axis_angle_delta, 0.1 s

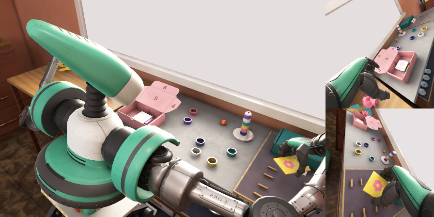R 453 -492 979, 0 0 -100, 60 80 0, 64, tips 15 7 125, 21 86 125, 4 85 125, -13 86 121, -28 83 109. L 380 402 1043, 22 -15 -96, -79 56 -26, 55, tips 15 1 125, 15 -94 126, 6 -44 75, -10 -40 66, -22 -39 59. Base. Camera -261 -506 1590, 65 52 -56, 62 -78 0

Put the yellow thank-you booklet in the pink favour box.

right position: 0.2 6.2 2.0; rotation: 0.06 0.16 0.99 3.0; gripper: 4.9; thumb: -0.1 1.1 0.0; index: 0.0 -0.6 0.0; middle: 0.0 -0.4 0.0; ring: 0.0 -0.2 0.0
left position: 0.0 0.0 0.0; thumb: 0.0 -0.1 0.0; index: 0.0 0.0 0.0; middle: 0.0 0.0 0.0; little: 0.0 0.0 0.0
base: 0.0 0.0 0.0
